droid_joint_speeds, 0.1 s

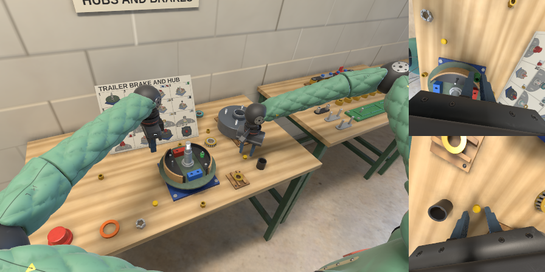R joints 116 30 -117 114 -75 69 -59, 679 -39 43, 1 0 -100, 71 70 0, 36. L joints 121 60 -113 108 105 -89 -42, 723 364 159, 0 1 -100, 100 5 0, 15. Torso joints 495. Base. Camera 98 456 757, 68 -33 -66, -39 -92 6

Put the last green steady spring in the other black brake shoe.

[0.01, 0.00, 0.00, 0.00, 0.01, 0.01, 0.00, 0.67, 0.08, -0.05, -0.03, 0.36, 0.07, 0.10, 0.41, 1.00, -0.006, 0.000, 0.000, 0.00]
